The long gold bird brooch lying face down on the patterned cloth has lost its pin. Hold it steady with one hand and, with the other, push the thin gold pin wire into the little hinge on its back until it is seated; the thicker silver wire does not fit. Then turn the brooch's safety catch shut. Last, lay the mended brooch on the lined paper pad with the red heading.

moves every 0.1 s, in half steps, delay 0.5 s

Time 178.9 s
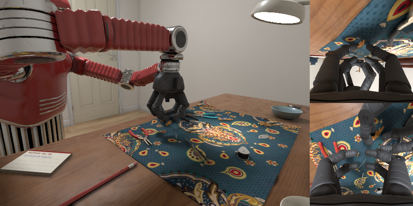C514 R511545380500600500589500545014t518485631i518515630m482515631r482485631e446489330 L515546395500568427600500500020t518518647i518482646m482482647r482517646e463528498

L499490513
L499494504
hold
hold
hold
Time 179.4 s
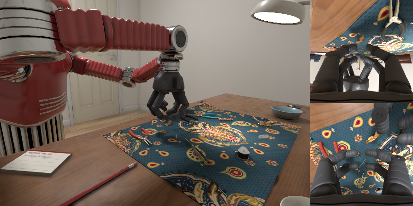C514 R511544380500600500589500545014t518485631i518515630m482515631r482485631e446489330 L515539403500568427600500501020t518518647i518482646m482482647r482517646e463526504

hold
hold
L499498499
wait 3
Lt500503501i500497501m500497501r500503501
Lt500516504i500484504m500484504r500517504
Lt500532505i500464505m500464505r500536505
Lt500545500i500456500m500455500r500547500
Lt500538497i500459496m500459496r500541496
Lt500523496i500475495
Lt500512497
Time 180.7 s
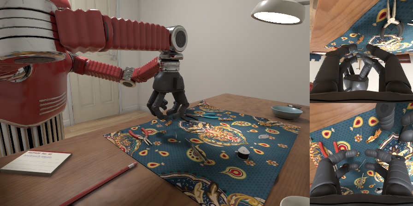C514 R511544380500600500589500545014t518485631i518515630m482515631r482485631e446489330 L515539403500568427600501500023t518520647i518480647m482481647r482519647e463525504

Lt500505498r500503499
Lm500499499
Lt500495500i500503500m500503500r500497500
Lt500492500i500507500m500507500r500493500
Lt500489500i500509500m500510500r500491500
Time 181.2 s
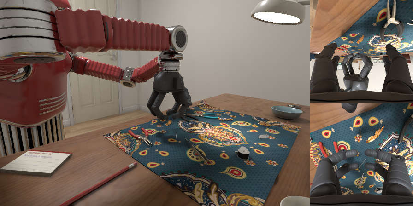C514 R511544380500600500589500545014t518485631i518515630m482515631r482485631e446489330 L515539403500568427600501500125t519570648i518430648m482429648r482571648e463525504

Lt500490499i500510499m500510499r500490499
Lt500492499i500510499m500510499r500490499
Lt500494500i500510500m500510500r500490500
Lt500495500i500510500m500510500r500490500
Lt500494500i500511500m500511500r500489500
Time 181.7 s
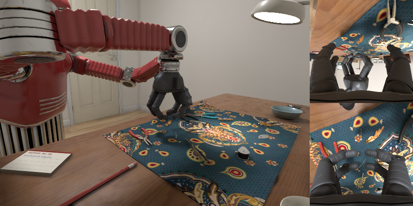C514 R511544380500600500589500545014t518485631i518515630m482515631r482485631e446489330 L515539403500568427600501500120t519568647i518432647m482431647r482568647e463525504

Lt500493500i500511498m500511498r500488498
Lt500492500i500511494m500511494r500488494
Lt500492500i500511490m500511490r500489490
Lt500492498i500511487m500511487r500490487
Lt500492494i500510490m500510490r500490490
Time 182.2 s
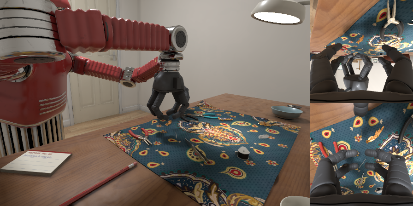C514 R511544380500600500589500545014t518485631i518515630m482515631r482485631e446489330 L515539403500568427600501500090t518555647i518449647m482449647r482551647e463525504

Lt500491491i500510494m500510494r500490494
Lt500491488i500510498m500510498r500490498
Lt500491490i500506499m500506499r500494499
Lt500491493i500506499m500506499r500495499
Lt500493497
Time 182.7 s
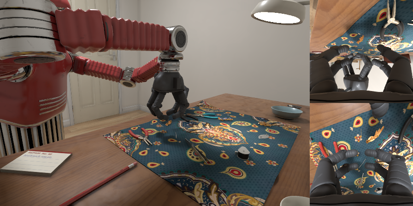C514 R511544380500600500589500545014t518485631i518515630m482515631r482485631e446489330 L515539403500568427600501500058t518542644i518468633m482468633r482532633e463525504

Lt500494499
Lt500495500i500501500m500501500
Li500501500m500501500
Lt500495499i500505498m500505498r500495498
L499498499t500498500i500500501m500499500r500499500
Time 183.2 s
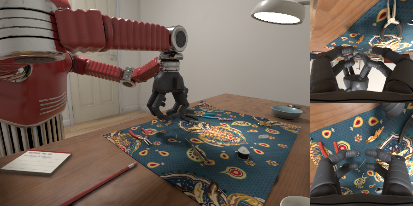C514 R511544380500600500589500545014t518485631i518515630m482515631r482485631e446489330 L515539403500568427600501500033t518528631i518478631m482478631r482522630e463525504

L499498496499502499500t500498499i500503499m500503499r500497499
L499500493t500500501i500498501m500498501r500502501
L499500493497504500500
L500500492494504500500
L501500490494506500500
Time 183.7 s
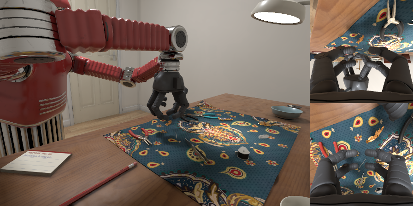C514 R511544380500600500589500545014t518485631i518515630m482515631r482485631e446489330 L515539403500568427600501500023t518521630i518481630m482481630r482519629e463525504

L500502489494506500500i500499500
L499502487494506500500
L500502489494506500500
L500500489494506500500
L499500490494504500500
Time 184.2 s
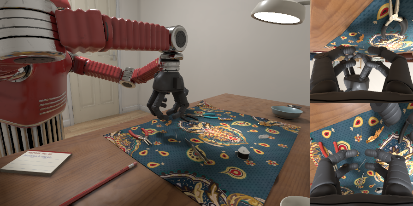C514 R511545380500600500589500545014t518485631i518515630m482515631r482485631e446489330 L515540401497565424600500497025t518521631i518480631m482480630r482521630e463526502

L499500490494504500500
L500500492
L500502494
L499502499
L499504499500500500500
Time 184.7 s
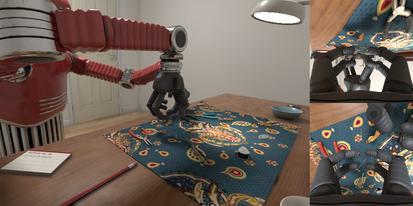C514 R511544380500600500589500545014t518485631i518515630m482515631r482485631e446489330 L515541398493562421600500492026t518521631i518479631m482480630r482521630e463528499

L497504497
L499506496
L499504496
L499504496
L497504497
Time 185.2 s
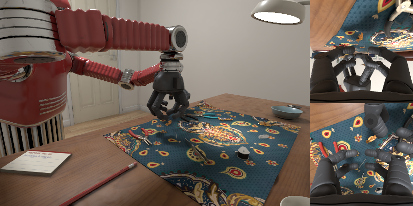C514 R511544380500600500589500545014t518485631i518515630m482515631r482485631e446489330 L516542397492560421600500490026t518521631i518479631m482480630r482521630e463528498

L497504497
L497504497
L499502496
L499502496
L499502496
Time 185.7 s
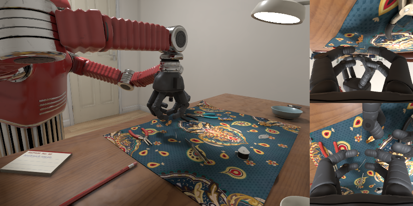C514 R511544380500600500589500545014t518485631i518515630m482515631r482485631e446489330 L515544396492560421600500490026t518521631i518479631m482480630r482521630e462529497

hold
L499500499
hold
hold
hold
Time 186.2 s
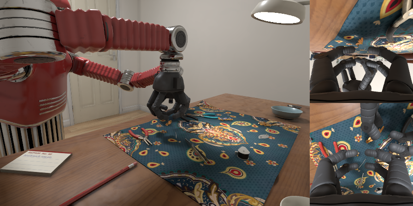C514 R511544380500600500589500545014t518485631i518515630m482515631r482485631e446489330 L515546395492560421600500490026t518521631i518479631m482480630r482521630e462530496

hold
L496500499
L496504496500498500500t500497499i500504499m500504499r500496499
L496506496500494500500t500498499i500501500m500501500r500499500
L494506494500494500500t500498499i500502499m500502499r500498499
L494506494500494500500t500496498i500507497m500506497r500494497
L496506496t500501500i500501500m500501500r500499500
L499504499t500498499i500504499m500504499r500496499
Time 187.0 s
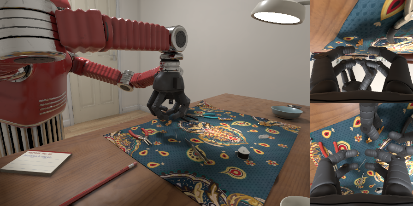C514 R511544380500600500589500545014t518485631i518515630m482515631r482485631e446489330 L515547394492560421600500490026t518521631i518479631m482480630r482521630e462530496

L500504500t500502501i500497502m500497502r500502502
L499502499t500501501
L497502500
L497500500499498499500
hold
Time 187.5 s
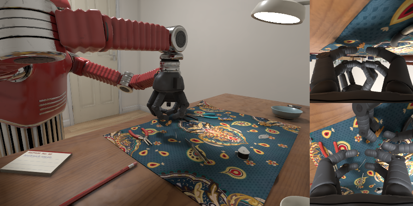C514 R511545380500600500589500545014t518485631i518515630m482515631r482485631e446489330 L514549393496560420600500495018t518518629i518484629m482484629r482516629e461532497

L499496501500500500500
hold
hold
hold
hold
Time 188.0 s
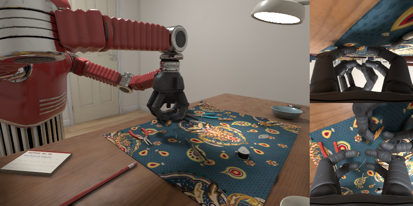C514 R511544380500600500589500545014t518485631i518515630m482515631r482485631e446489330 L515550393496560420600500495021t518519630i518482631m482482630r482518630e461533497

Lt500496500i500503500m500503500r500497500
Lt500494500i500505500m500505500r500496500
Li500505500r500495500
Lt500496500i500505500m500505500r500495500
Lt500497500i500505500m500505500r500495500
Li500505500m500505500r500495500
Lt500502500i500501500m500505500r500495500
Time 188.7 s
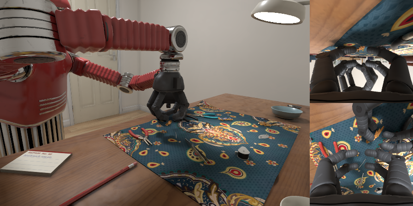C514 R511544380500600500589500545014t518485631i518515630m482515631r482485631e446489330 L515550393496560420600500495018t518517630i518483631m482483630r482517630e461533497

Li500500499m500505500r500495500
Lm500505500r500495500
Lm500505500r500495500
Lm500506500r500495500
Lt500498499i500502499m500503498r500497498
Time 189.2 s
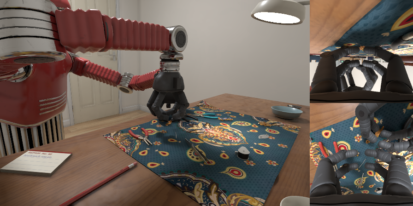C514 R511544380500600500589500545014t518485631i518515630m482515631r482485631e446489330 L515550393496560420600500495007t518512631i518489632m482490631r482509630e461533497

Lt500495498i500506497m500506495r500494495
Lt500496500i500503500m500502498r500498498
Lt500499500i500501500m500504498r500497498
Lt500497499i500504498m500507497r500494497
Lt500495497i500508495m500510494r500490495
Li500509495m500511494r500490494
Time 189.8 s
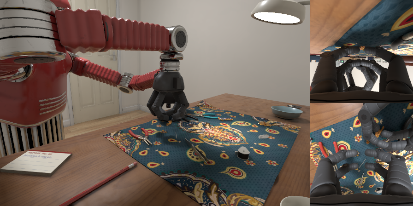C514 R511545380500600500589500545014t518485631i518515630m482515631r482485631e446489330 L515550393496560420600500495007t518513630i518489630m482494632r482506632e461533497

Lt500494497r500489494
hold
Lt500494496
L499496499
L499494499
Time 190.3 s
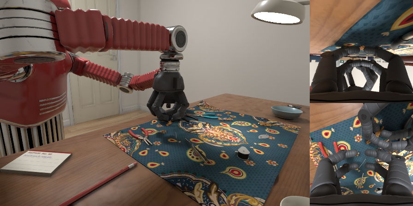C514 R511545380500600500589500545014t518485631i518515630m482515631r482485631e446489330 L515550393496560420600500495007t518512631i518489631m482495631r482506631e461533497

L499492501
L497492506
L497494508
L496496513
R497500500 L496496516
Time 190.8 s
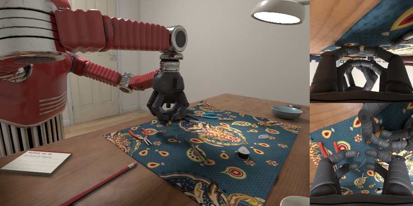C514 R511544380500600500589500545014t518485631i518515630m482515631r482485631e446489330 L515550393496560420600500495007t518512631i518489631m482495631r482506631e461533497

R497506503 L496496516
R497512503 L497496511
R499518504
R499520504 L497496503
R499522504e503502503
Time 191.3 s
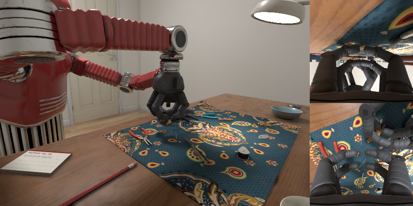C514 R511545380500600500589500545014t518485631i518515630m482515631r482485631e446489330 L514550395496560420600500495007t518512631i518489631m482495631r482506631e461533500

R497520506e503502503
R497514503
R499510501
hold
hold
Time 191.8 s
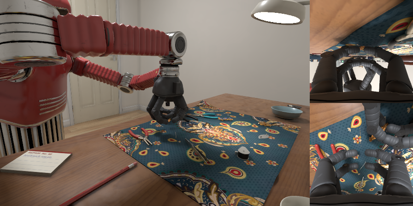C514 R511549381500600500589500545014t518485631i518515630m482515631r482485631e446490330 L514549397496560420600500495007t518512631i518489631m482495631r482506631e461534501

hold
hold
hold
R496500501500498500500
R493504501
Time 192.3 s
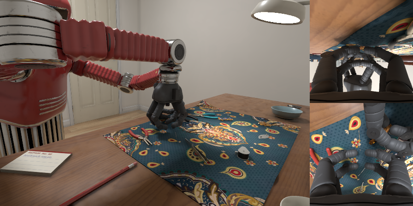C514 R511553381500600500589500546014t518485631i518515630m482515631r482485631e446491330 L514549397496560420600500495007t518512631i518489631m482495631r482506631e461534501

R494506500500498500500
R497506500
R499504501
R499502501
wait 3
Rt500501500i500499500m500498500r500502500
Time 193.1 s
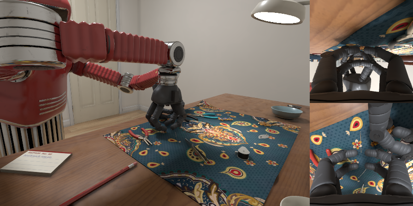C514 R510555381500600500588500547014t518485631i518515630m482515631r482485631e446492329 L514549397496560420600500495007t518512631i518489631m482495631r482506631e461534501

Rt500505500i500495500m500495500r500505500
hold
Rt500504500i500495500m500495500r500505500
Rt500503500i500495500m500495500r500505500
Rt500503500i500495500m500495500r500505500
Rt500504500i500495500m500495500r500505500
Rt500504500i500495500m500495500r500505500
Rt500504500i500495500m500495500r500505500
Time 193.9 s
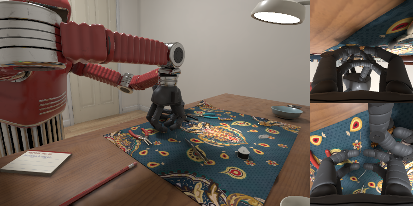C514 R510555381500600500588500547005t518490631i518511630m482510631r482489631e446492329 L514549397496560420600500495007t518512631i518489631m482495631r482506631e461534501

Rt500504500i500495500m500494500r500506500
Rt500505499i500495499r500506499
Rt500506499
Rt500507494i500488492m500488492r500512492 L500498500
Rt500513489i500479484m500479484r500521484
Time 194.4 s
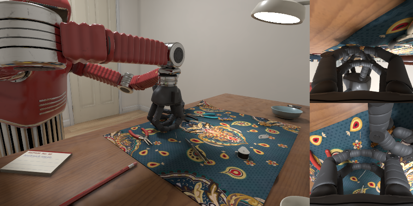C514 R510555381500600500588500547000t518494631i518505631m482505631r482494632e446492329 L514549397496560420600500495007t518512631i518489631m482495631r482506631e461534501

Rt500518485i500473477m500473477r500527477
Rt500516487i500476480m500474479r500526479
Rt500514490i500479484m500478484r500523484
Rt500511492i500482487m500481487r500519487
Rt500508494i500486490m500485490r500516490
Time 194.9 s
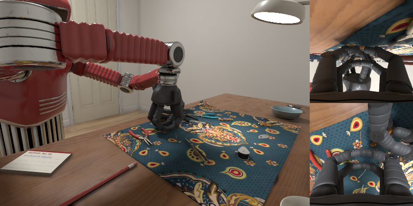C514 R510555381500600500588500547000t519495632i518505632m482505632r482494632e446492329 L514549397496560420600500495007t518512631i518489631m482495631r482506631e461534501

Rt500506496i500489494m500489494r500512494
Rt500504498i500492496m500492496r500509496
hold
R499498499
R499494499
R497490500
R497486500
R499482501
R500482500
R500484500
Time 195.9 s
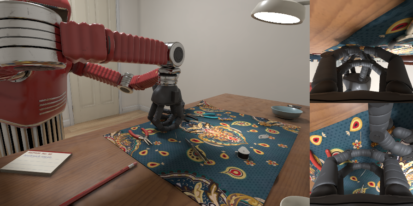C514 R510555381500600500588500547000t519496631i518504632m482505632r482495632e446492329 L514549397496560420600500495007t518512631i518489631m482495631r482506631e461534501

R497488500
R497492500
hold
hold
hold
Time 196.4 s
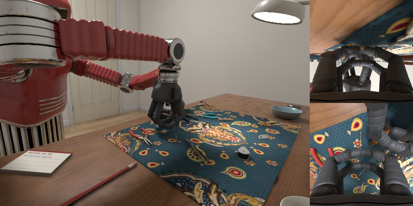C514 R510552381500600500588500547000t519495631i518504632m482505633r482494633e446491330 L514549397496560420600500495007t518512631i518489631m482495631r482506631e461534501

R499496499500504500500
R499494499499508501500
R496494496497518500500
R493494496497526500500
R493492493496534499500
R493492493494536500500
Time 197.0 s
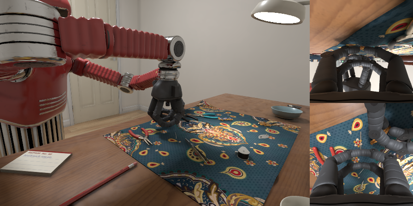C514 R510551381500600500589500547000t519495631i518504632m482505633r482494633e446491329 L514549397496560420600500495007t518512631i518489631m482495631r482506631e461534501

R493492493494538500500 L499496499
R493492493496540501500 L499496496
R493494493496540499500 L497496492
R493496493496538499500e499488501 L497498489
R493496493494538500500 L499498487
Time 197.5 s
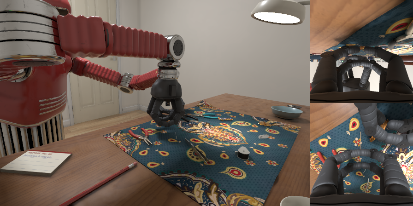C514 R509550380500600497596501527000t519495631i518504632m482505633r482494633e446489329 L514549397496560420600500495007t518512631i518489631m482495631r482506631e461534501

R494494494496540501500 L500498486
R496498496494540500500 L499498484
R496498496496538499500 L497498486
R496498499496534499500 L497498492
R496498499497530500500 L499500496
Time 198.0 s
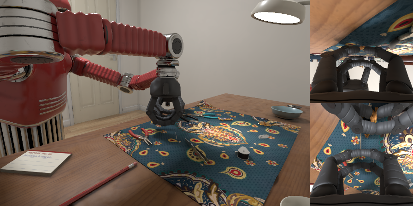C514 R508549378498600494600502495000t519495631i518504632m482505633r482494633e445488329 L514549396496560420600500495007t518512631i518489631m482495631r482506631e461534500

R499500501497520500500 L499500496
R500502503499510501500 L499500499
R500502506500504500500
R501504507
hold
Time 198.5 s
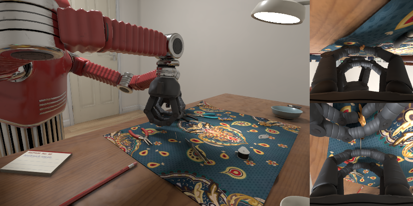C514 R507549377495599491591500459000t519495631i518504632m482505633r482494633e446487330 L514550392496560420600500495007t518512631i518489631m482495631r482506631e461533497

R500498503
hold
hold
hold
R500498503
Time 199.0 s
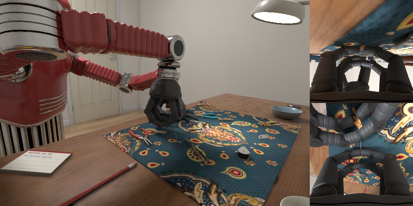C514 R507550378494599491588501453000t519495631i518504632m482505633r482494633e447487332 L514550392496560420600500495007t518512631i518489631m482495631r482506631e461533497

R501500504
R501502504
R501500504
R501500504
hold
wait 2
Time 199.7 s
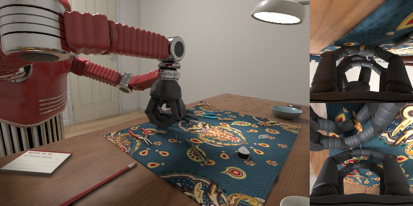C514 R507551379494599491588500453000t519495631i518504632m482505633r482494633e447488332 L514550392496560420600500495007t518512631i518489631m482495631r482506631e461533497

hold
hold
hold
hold
R497498503
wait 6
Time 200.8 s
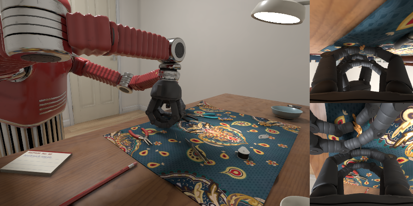C514 R508551380494599491588500453000t519495632i518504632m482505633r482494633e448488333 L514550392496560420600500495007t518512631i518489631m482495631r482506631e461533497

hold
R500496500499500501500
R500496500497498500500
R500498500497498500500
R500498500499498501500
R500498500499498501500
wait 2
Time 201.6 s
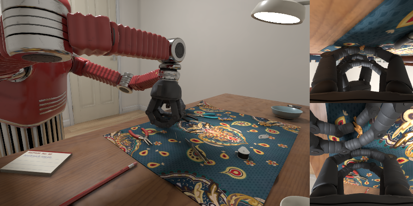C514 R508551380494599490588500453000t519495632i518504632m482505633r482494633e448488333 L514550392496560420600500495007t518512631i518489631m482495631r482506631e461533497

hold
hold
hold
R499496499499500501500
R499496499496500501500
hold
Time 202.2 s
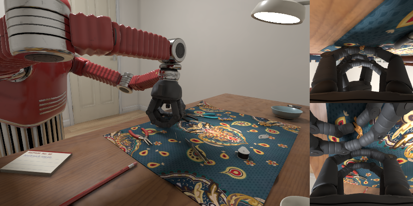C514 R508551380494599489589500455000t519495632i518504632m482505633r482494633e448488334 L514550392496560420600500495007t518512631i518489631m482495631r482506631e461533497

R499498501
hold
R500498503
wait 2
R499498501
hold
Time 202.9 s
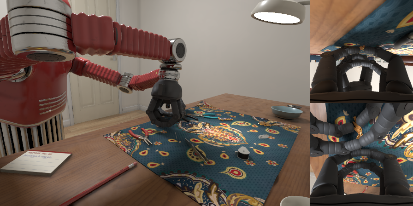C514 R508551380493599487589500455000t519495632i518504632m482505633r482494633e449487335 L514550392496560420600500495007t518512631i518489631m482495631r482506631e461533497

hold
hold
hold
hold
hold
hold
